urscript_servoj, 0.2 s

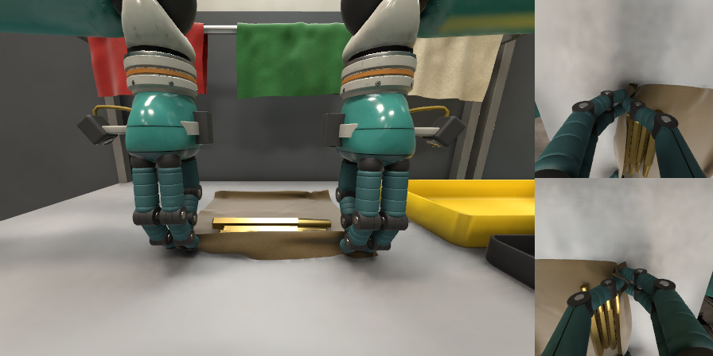R joints 103 58 -72 125 -89 87 90, 386 -100 22, 0 0 -100, -100 0 0, 0, tips 0 -7 146, 12 3 147, -12 3 147. L joints 103 58 -72 125 -88 87 89, 392 98 24, 0 -1 -100, 100 -1 0, 0, tips 0 6 146, 12 -4 147, -12 -3 148. Torso joints 411. Base. Head 0 13. Camera 193 0 133, 98 0 -22, 0 -100 0
servoj([1.7995, 1.0201, -1.2609, 2.1902, -1.5450, 1.5251, 1.5711]) # right
rq_move(255) # right
set_thumb([0.000, -0.007, 0.146]) # right
set_index([0.012, 0.003, 0.147]) # right
set_middle([-0.012, 0.003, 0.147]) # right
servoj([1.8037, 1.0180, -1.2581, 2.1737, -1.5434, 1.5230, 1.5476]) # left
rq_move(255) # left
set_thumb([0.000, 0.006, 0.146]) # left
set_index([0.012, -0.004, 0.147]) # left
set_middle([-0.012, -0.003, 0.148]) # left
set_torso([0.411])
set_base([0.000, 0.000, 0.0000])
set_head([0.0012, 0.2190])

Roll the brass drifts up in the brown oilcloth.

servoj([1.8124, 1.0230, -1.2502, 2.1783, -1.5244, 1.5360, 1.5605]) # right
rq_move(254) # right
set_thumb([0.000, 0.014, 0.133]) # right
set_index([0.012, -0.013, 0.138]) # right
set_middle([-0.012, -0.015, 0.138]) # right
servoj([1.8149, 1.0199, -1.2489, 2.1617, -1.5260, 1.5325, 1.5374]) # left
set_thumb([0.000, -0.017, 0.132]) # left
set_index([0.012, 0.013, 0.138]) # left
set_middle([-0.012, 0.016, 0.137]) # left
set_base([0.000, 0.000, 0.0001])
set_head([0.0012, 0.2214])
